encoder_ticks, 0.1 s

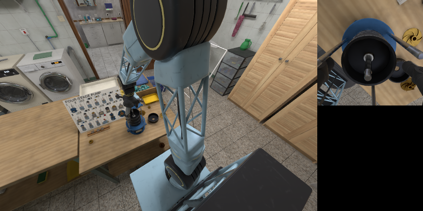R joints -12 10 -6 128 5 40 49, 540 68 1017, 4 4 -100, 69 -72 0, 117, tips 0 -74 176, 30 122 159, 0 67 178, -30 120 161. Torso joints 481. Base. Camera 9 163 1632, 58 -35 -73, -51 -86 0
1908,2162,1981,3499,2102,2503,2606,117,0,-74,176,30,122,159,0,67,178,-30,120,161,481,0,0,2048

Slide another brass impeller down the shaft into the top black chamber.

1906,2117,1977,3467,2089,2582,2616,105,0,-68,176,30,125,156,0,57,178,-30,125,156,481,0,0,2048
